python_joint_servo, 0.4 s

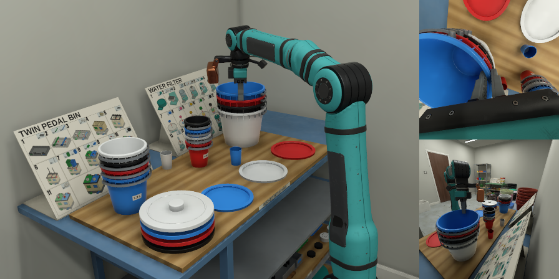R joints 29 5 84 -3 85 -61, 644 -332 239, 6 -10 -99, -53 84 -12, 10. Camera -248 1043 722, 56 -74 -37, -80 -59 -4
arm.servo_j([0.498, 0.090, 1.460, -0.057, 1.488, -1.061])
arm.gripper.move(0.010)

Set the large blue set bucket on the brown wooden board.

arm.servo_j([0.498, 0.096, 1.400, -0.056, 1.543, -1.069])
arm.gripper.move(0.007)
